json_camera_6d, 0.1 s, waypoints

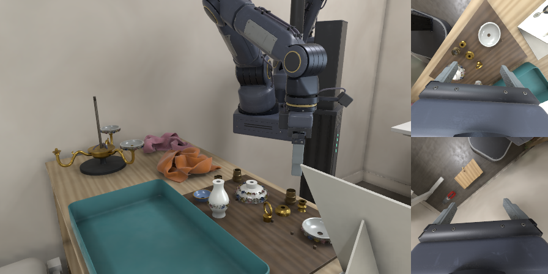R 533 -414 1589, 2 96 29, -100 1 4, 110. L 211 55 677, 3 95 30, -30 29 -91, 100. Base. Camera 430, -2 -96 -29
{"right": {"position": [0.533, -0.414, 1.589], "rotation": [-0.036, 0.294, -0.955, -0.999, 0.010, 0.041], "gripper": 0.110}, "left": {"position": [0.211, 0.055, 0.677], "rotation": [0.954, 0.066, -0.292, -0.298, 0.292, -0.909], "gripper": 0.100}, "base": [0.000, 0.000, 0.000]}

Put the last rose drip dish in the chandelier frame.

{"right": {"position": [0.533, -0.414, 1.589], "rotation": [-0.033, 0.293, -0.956, -0.999, 0.013, 0.039], "gripper": 0.110}, "left": {"position": [0.262, 0.113, 0.653], "rotation": [0.932, 0.087, -0.350, -0.361, 0.278, -0.890], "gripper": 0.100}, "base": [0.000, 0.000, 0.000]}
